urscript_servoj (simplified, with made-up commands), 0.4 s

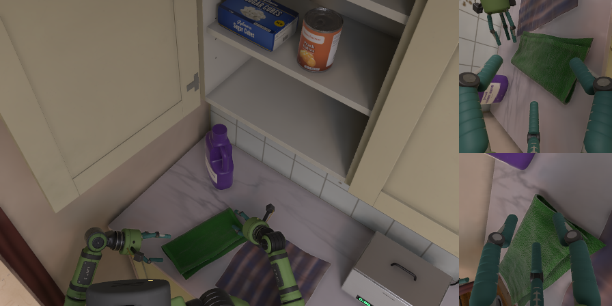R joints -31 43 42 120 -109 55 11, 431 -447 78, 81 15 -57, -11 -91 -40, 53. L joints 37 2 -35 98 -104 84 -73, 409 -152 140, -18 -87 -46, -80 41 -45, 92. Torso joints 779. Camera -307 -61 1534, 56 -25 -79, -39 -92 2
right: servoj([-0.5434, 0.7453, 0.7300, 2.0901, -1.9068, 0.9640, 0.1874])
right: rq_move(121)
left: servoj([0.6520, 0.0292, -0.6034, 1.7129, -1.8217, 1.4584, -1.2774])
left: rq_move(25)
set_torso([0.779])

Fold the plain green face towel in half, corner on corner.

right: servoj([-0.5094, 0.8354, 0.7352, 1.8296, -1.4817, 1.0895, -0.3739])
right: rq_move(126)
